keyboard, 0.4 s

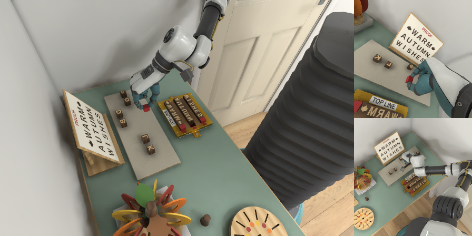R -62 511 462, -1 100 0, -91 -1 -40, 6, tips 16 32 124, 15 61 125, 7 44 67, -10 40 59, -21 40 54. Base. Camera 597, 6 78 63, 100 -8 0

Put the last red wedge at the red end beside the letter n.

> d101 r2 s11 q2 x6 middle 0 0 -3 ring 0 0 -1 little 0 1 -1
